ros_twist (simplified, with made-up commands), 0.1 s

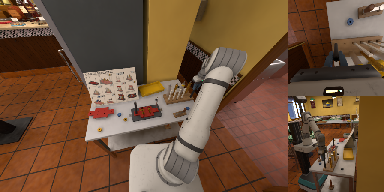R 587 -325 145, 0 0 -100, -17 99 1, 19. Base. Camera 2 147 721, 66 -3 -75, -4 -100 0

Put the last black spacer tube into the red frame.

twist: {linear: {x: 0.000, y: 0.000, z: 0.000}, angular: {x: 0.00, y: 0.00, z: 0.00}}
gripper: {position: 0.010}
cmd_vel: {linear: {x: 0.000, y: 0.000}, angular: {z: 0.00}}
